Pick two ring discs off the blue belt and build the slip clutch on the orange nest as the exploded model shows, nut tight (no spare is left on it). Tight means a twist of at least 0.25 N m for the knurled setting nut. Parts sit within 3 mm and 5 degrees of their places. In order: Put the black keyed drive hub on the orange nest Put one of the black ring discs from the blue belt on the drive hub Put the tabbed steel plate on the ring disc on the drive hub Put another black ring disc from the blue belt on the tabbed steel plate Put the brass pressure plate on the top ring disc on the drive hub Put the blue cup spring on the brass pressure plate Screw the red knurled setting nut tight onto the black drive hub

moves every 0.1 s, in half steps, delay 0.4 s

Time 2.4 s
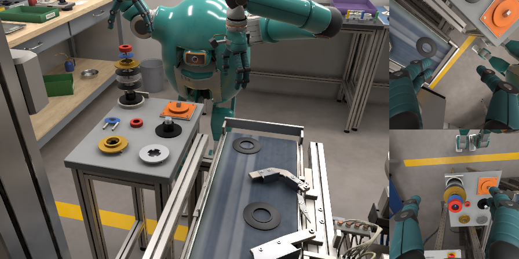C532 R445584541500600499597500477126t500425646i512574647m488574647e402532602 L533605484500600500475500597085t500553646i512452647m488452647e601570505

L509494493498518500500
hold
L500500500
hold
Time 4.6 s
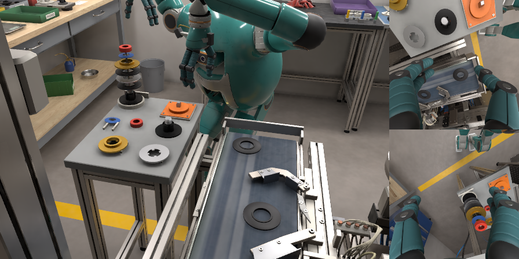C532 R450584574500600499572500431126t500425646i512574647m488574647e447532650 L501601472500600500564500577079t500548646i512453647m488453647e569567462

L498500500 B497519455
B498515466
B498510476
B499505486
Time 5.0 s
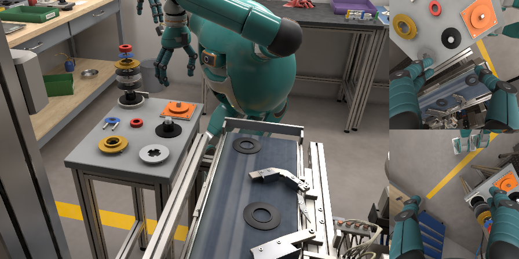C532 R457584584499600499557500418126t500425646i512574647m488574647e468532659 L486601475500600500578500562079t500548646i512453647m488453647e551567452

hold
hold
hold
hold
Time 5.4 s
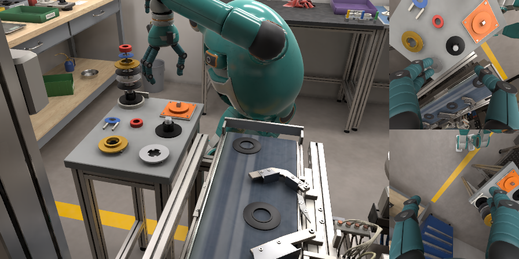C532 R461584589499600500548500413126t500425646i512574647m488574647e477532662 L479601477500600500584500554079t500548646i512453647m488453647e544567449

L502512500500504500500t500498500i500503500m500503500
L502528502500510500500t500492493i500511489m500511489
L502550504500516500500t500489490i500511489m500511489
L502570504500522500500t500490488i500510486m500510486
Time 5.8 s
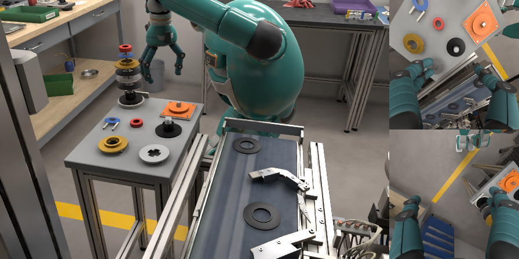C532 R460584589499600499548500412126t500425646i512574647m488574647e477532662 L479601477500600500584500554079t500548646i512453647m488453647e544567449

L502584504500528500500t500496494i500504493m500504493
L502588504502530500500t500499497i500503495m500503495
L504586504502530500500t500500499i500501498m500501498e509528491
L504578504500526500500t500499498e507522493
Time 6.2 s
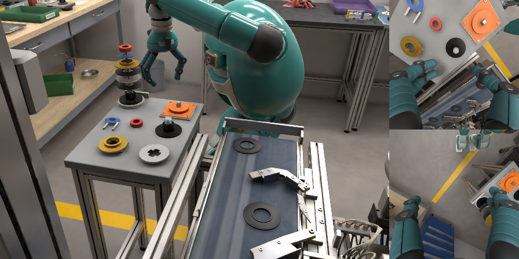C532 R461584589499600499548500412126t500425646i512574647m488574647e477532662 L479609478500600500589500546058t500539639i512464637m488464637e545571448

L502558504500520500500t500498496
L500536504500512500500t500499501i500501500m500501500
L500516502t500499499i500499500m500499500
L500504500500502500500t500499498
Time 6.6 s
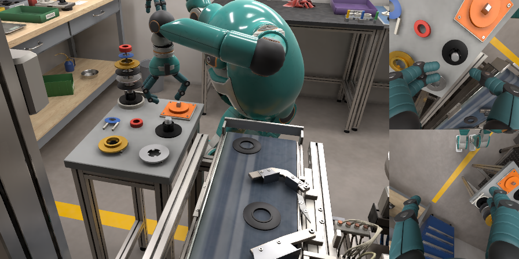C532 R461584589499600499548500412126t500425646i512574647m488574647e477531662 L480628479500600500597500525050t500536633i512468631m488468631e546578446

hold
hold
hold
hold
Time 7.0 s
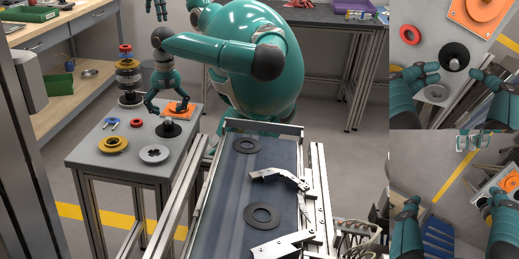C532 R461584589499600500548500412126t500425646i512574647m488574647e477532662 L480635479500600500598500518049t500534632i512468631m488468631e546580445

hold
L500508500
L500518500
L502532500
L502542500
L500546498
